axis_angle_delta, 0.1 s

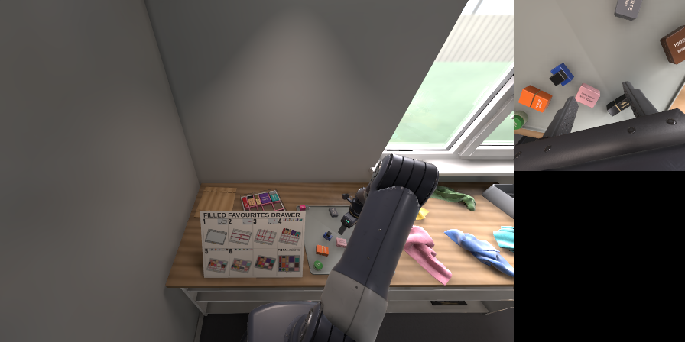R 477 -284 88, 3 1 -100, 53 -85 0, 71. Base. Camera 26 151 825, 77 -1 -64, -1 -100 0

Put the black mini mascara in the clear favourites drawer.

position: -3.2 -4.1 -0.3; rotation: -0.07 0.07 1.00 14.0
base: 0.0 0.0 0.0
